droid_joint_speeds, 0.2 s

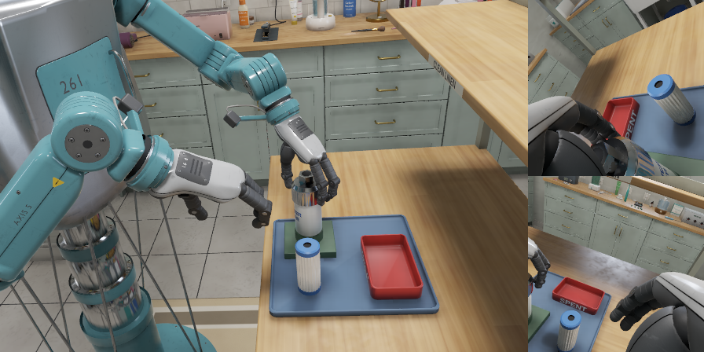R joints 16 28 -9 130 41 -88 36, 421 -166 1035, -3 41 -91, 99 10 1, 64, tips 15 7 125, 21 86 126, 4 87 125. L joints 43 23 -56 101 29 -72 28, 484 56 935, -1 2 -100, -87 50 1, 67, tips 16 -6 125, 22 -88 125, 4 -87 126. Torso joints 395. Base. Camera 621 -611 1378, -26 82 -51, 96 26 -9

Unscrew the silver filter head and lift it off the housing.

[0.00, 0.00, 0.00, 0.00, 0.00, 0.00, 0.00, 0.32, 0.000, 0.000, 0.000, 0.000, 0.000, 0.000, 0.000, 0.000, 0.000, 0.45, 0.22, -0.22, -0.57, 1.87, 0.63, -2.50, 0.29, 0.000, 0.000, 0.000, 0.000, 0.000, 0.000, 0.000, 0.000, 0.000, 0.000, 0.000, 0.000, 0.00]
